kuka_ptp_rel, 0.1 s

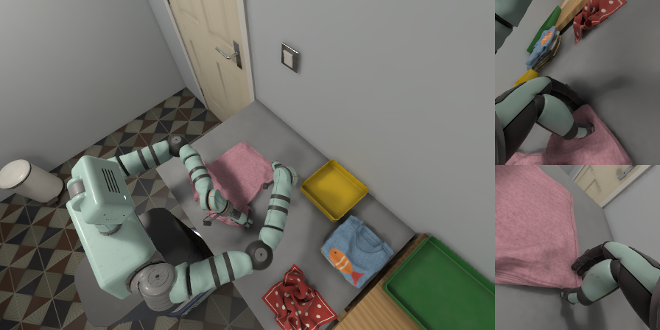R joints 85 43 -57 63 112 -67 -11, 685 -111 13, 1 2 -100, 51 86 2, 32, tips 12 17 104, 18 61 105, 4 62 105. L joints 96 17 -75 100 71 -74 71, 429 -185 14, 2 -4 -100, -52 85 -4, 32, tips 12 -17 104, 18 -62 105, 3 -62 105. Torso joints 133. Base. Camera 371 -455 983, 22 43 -88, 77 -63 -11

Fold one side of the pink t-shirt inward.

R: GRIP(11.1)
R: SET_thumb({thumb_x 1.1, thumb_y 10.2, thumb_z -3.0})
R: SET_index({index_x -1.0, index_y -6.1, index_z -1.0})
R: SET_middle({middle_x 0.0, middle_y -3.0, middle_z -1.0})
L: PTP_REL {A1 -0.02, A2 0.06, A3 -0.01, A4 0.12, A5 -0.01, A6 -0.05, A7 0.07}
L: GRIP(27.1)
L: SET_thumb({thumb_x -0.9, thumb_y 5.5, thumb_z 0.9})
L: SET_index({index_x 1.0, index_y -2.9, index_z 1.0})
L: SET_middle({middle_x 0.0, middle_y -1.9, middle_z 1.0})
